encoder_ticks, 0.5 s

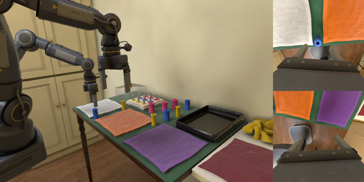R joints -17 0 -44 96 -18 75 -23, 339 -438 259, 0 0 -100, 0 -100 0, 110. L joints -38 60 -1 70 -17 63 20, 483 -114 102, 0 0 -100, -45 -89 0, 78. Torso joints 494. Base. Camera -112 -876 412, 77 58 -27, 58 -81 -7
1856,2049,1552,3140,1839,2906,1782,110,1616,2729,2035,2847,1860,2768,2273,78,494,0,0,2048

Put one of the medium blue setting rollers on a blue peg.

1856,2049,1552,3140,1839,2906,1782,110,1614,2730,2034,2848,1858,2765,2275,70,494,0,0,2048
